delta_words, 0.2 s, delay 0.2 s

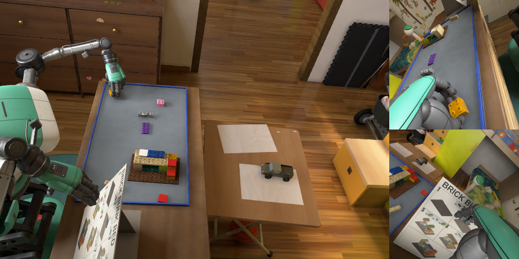R -240 789 504, 0 100 0, 100 0 3, 96, tips 15 -12 123, 21 106 124, 4 106 125, -13 107 122, -28 104 102. L -265 1018 1214, 0 100 0, -49 0 87, 27, tips 16 -25 124, 24 -67 125, 6 -66 125, -10 -40 64, -21 -40 57. Base. Camera 1821, 8 71 70, 99 -11 0

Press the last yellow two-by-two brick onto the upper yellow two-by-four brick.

R right 0 L up 10 close 15t501485496i499507498m500509497r500500495l500500497 B500500500
